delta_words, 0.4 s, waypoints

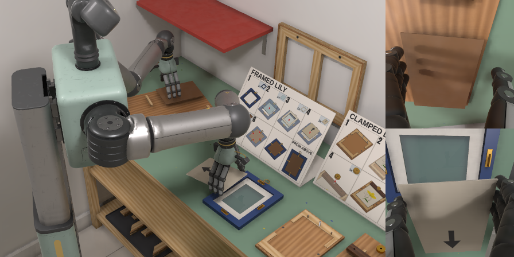R 119 1359 1486, 7 99 -11, -68 -4 -74, 126, tips 0 -75 145, 23 70 146, 0 70 147, -23 69 147. L -117 1386 2126, 2 100 -1, -39 2 92, 126, tips 0 74 145, 23 -73 147, 0 -74 147, -23 -73 147. Base. Camera 1443, 0 61 80, 100 1 0

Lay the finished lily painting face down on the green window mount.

R left 8 up 1 near 27 tipaway 2 cw 26 tipleft 1 close 13t500509504i500493502m500494502r500494502 L near 1t500500500i500500500m500501500r500501500 B500500500
